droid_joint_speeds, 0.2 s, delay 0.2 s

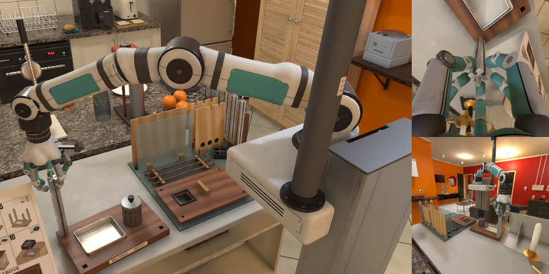R joints -52 71 44 -1 66 -43, 507 574 240, 0 -3 -100, -10 99 -3, 36, tips 0 -26 146, 25 -8 146, 15 21 146, -15 21 146, -25 -8 146. Torso joints 985. Base. Camera -428 679 935, 70 -47 -53, -53 -84 5

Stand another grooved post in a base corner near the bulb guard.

[0.00, -0.17, 0.09, 0.00, 0.07, 0.00, 0.77, 0.000, 0.000, 0.000, 0.000, 0.000, 0.000, 0.005, 0.006, 0.002, -0.005, 0.006, 0.002, 0.000, 0.000, 0.000, 0.000, 0.000, 0.000, 0.00]
